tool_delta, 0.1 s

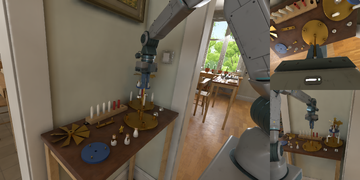R 65 162 671, 0 100 0, 78 0 62, 8. Base. Camera 369, 3 27 96, 100 -9 0

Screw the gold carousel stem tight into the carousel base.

R500500500500500502492 B500500500
